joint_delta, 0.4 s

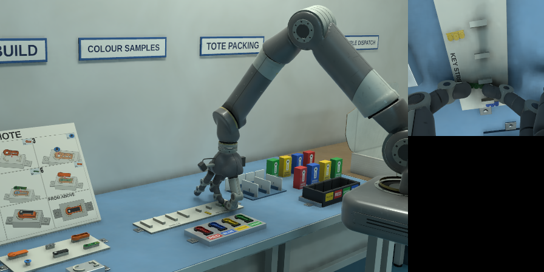R joints -14 38 -16 105 4 44 0, 600 17 11, 1 0 -100, 93 -38 1, 16, tips 0 -20 158, 30 121 160, 0 20 160, -30 125 157. Torso joints 701. Camera -378 1419 605, 59 -78 -21, -79 -61 3

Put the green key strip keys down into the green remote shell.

R500501500500500500500499t500499499i500499500m500498500r500494505
